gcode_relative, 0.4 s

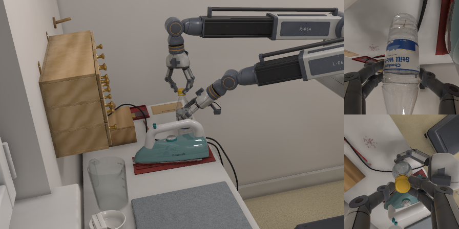R 710 -180 221, 1 0 -100, -84 55 -1, 21, tips 0 -19 145, 12 20 146, -12 18 146. L 708 -179 113, 71 -38 -60, 47 88 0, 55, tips 0 36 145, 12 -37 146, -12 -34 147. Camera 988 1544 867, -12 -91 -39, -98 18 -11

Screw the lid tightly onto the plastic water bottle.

T1 G91 G1 X-0.4 Y-2.1 Z-0.3 A0.1 B0.3 C-44.2 S6.3
T2 G91 G1 X0.0 Y0.0 Z0.0 A0.0 B0.0 C0.0 S40.0
